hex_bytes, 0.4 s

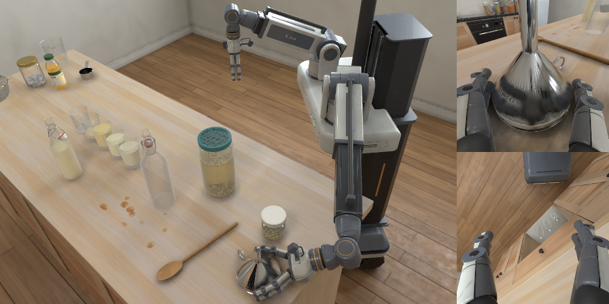R -27 843 1525, 0 100 0, 4 0 -100, 126, tips 0 -75 146, 12 74 147, -12 74 147. L 21 963 594, -95 31 2, 4 7 100, 126, tips 0 75 146, 12 -74 147, -12 -74 146. Camera 1899, -4 66 75, 100 7 0

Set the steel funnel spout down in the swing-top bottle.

8008008008008008000008008008008008008008008008008008008008008008000E68007A9803800862804800860803
